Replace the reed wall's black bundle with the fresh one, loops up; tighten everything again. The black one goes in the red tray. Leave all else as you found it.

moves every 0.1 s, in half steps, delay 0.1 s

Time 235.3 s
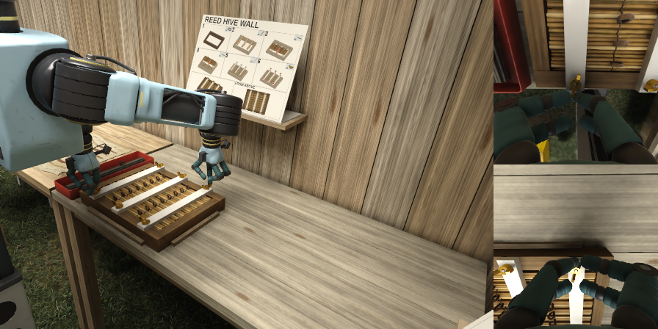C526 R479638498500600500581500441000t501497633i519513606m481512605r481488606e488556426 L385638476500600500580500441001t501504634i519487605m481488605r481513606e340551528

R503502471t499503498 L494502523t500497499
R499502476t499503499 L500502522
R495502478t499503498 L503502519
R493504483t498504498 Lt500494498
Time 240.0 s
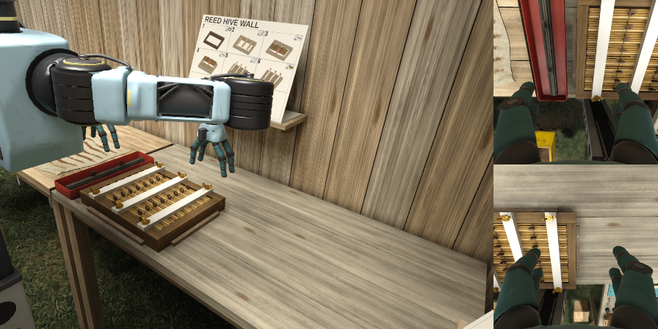C526 R481608473500600500581500441112t516436632i519564632m481564632r481436632e501541400 L386608505500600500580500441112t518566632i519434631m481434631r481566631e316533525

hold
hold
hold
hold
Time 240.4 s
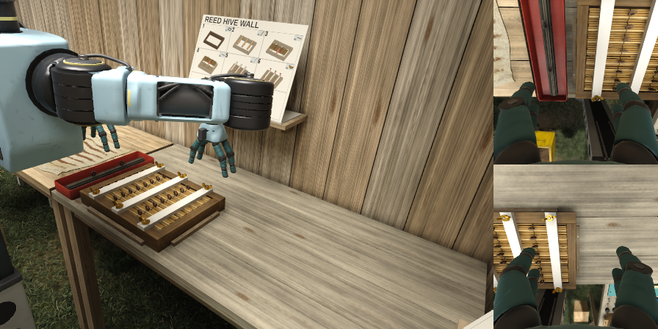C526 R481608473500600500581500441112t518434631i519566631m481566631r481434631e501541400 L386608505500600500580500441112t518566632i519434631m481434631r481566631e316533526

hold
hold
hold
hold
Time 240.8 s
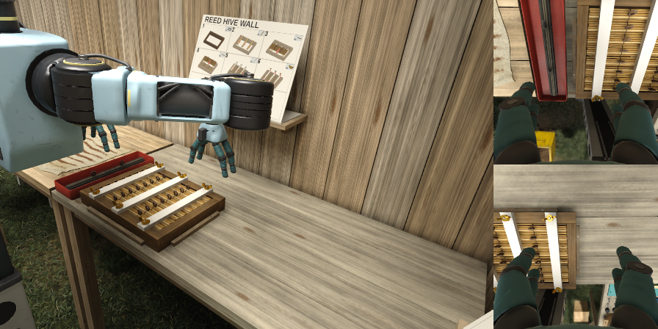C526 R481608473500600500581500441112t518434631i519566631m481566631r481434631e501541400 L386608505500600500580500441112t518566632i519434631m481434631r481566631e316533526

done
